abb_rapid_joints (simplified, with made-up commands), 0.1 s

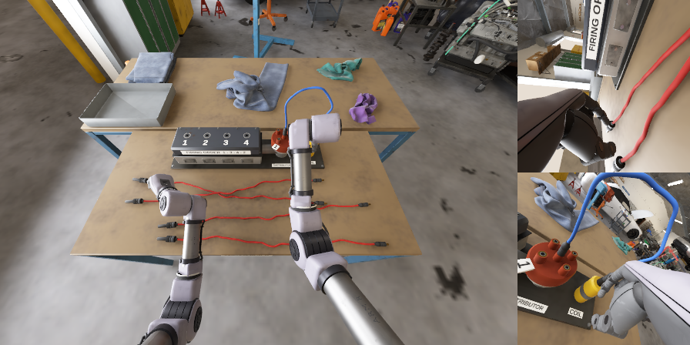R joints 44 -15 80 -30 -88 11, 663 -217 179, 0 -14 -99, 96 -27 4, 16, tips 15 25 124, 22 68 125, 5 43 74, -11 40 66, -27 38 60. L joints 10 -2 98 -48 -65 0, 522 400 66, 0 71 -71, -97 -16 -16, 16, tips 15 -25 124, 22 -68 125, 5 -44 74, -11 -40 66, -27 -38 59. Torso joints 399. Base. Head 0 59. Camera 228 0 697, 51 0 -86, 0 -100 0
T_ROB_R: MoveAbsJ [44.2,-14.5,79.8,-30.4,-87.9,10.7], v10, fine, tool0;
T_ROB_R: g_MoveTo 15.9;
T_ROB_R: Set_thumb [14.9,24.8,124.2];
T_ROB_R: Set_index [22.4,68.2,125.3];
T_ROB_R: Set_middle [5.0,43.4,74.1];
T_ROB_R: Set_ring [-11.3,40.1,65.5];
T_ROB_R: Set_little [-27.1,37.8,59.5];
T_ROB_L: MoveAbsJ [9.7,-1.9,98.2,-48.4,-65.2,0.1], v10, fine, tool0;
T_ROB_L: g_MoveTo 15.8;
T_ROB_L: Set_thumb [14.8,-24.9,124.4];
T_ROB_L: Set_index [22.3,-67.8,125.4];
T_ROB_L: Set_middle [5.0,-43.6,74.1];
T_ROB_L: Set_ring [-11.3,-40.1,65.8];
T_ROB_L: Set_little [-27.1,-37.9,59.0];
Set_torso [399.5];
Set_base [0.0,0.0,0.0];
Set_head [-0.1,59.1];

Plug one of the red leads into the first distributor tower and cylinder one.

T_ROB_R: g_MoveTo 16.1;
T_ROB_R: Set_thumb [15.0,24.8,124.2];
T_ROB_R: Set_index [22.6,68.2,125.3];
T_ROB_R: Set_middle [5.0,43.3,73.5];
T_ROB_R: Set_ring [-11.5,40.5,65.0];
T_ROB_R: Set_little [-27.3,37.7,59.6];
T_ROB_L: MoveAbsJ [9.7,-2.0,98.2,-48.4,-65.2,0.1], v300, fine, tool0;
T_ROB_L: g_MoveTo 16.2;
T_ROB_L: Set_thumb [14.3,-24.7,124.6];
T_ROB_L: Set_index [22.6,-68.4,125.9];
T_ROB_L: Set_middle [5.0,-43.6,74.2];
T_ROB_L: Set_ring [-11.5,-40.2,65.2];
T_ROB_L: Set_little [-27.5,-38.4,58.3];
Set_base [-8.9,53.0,0.0];
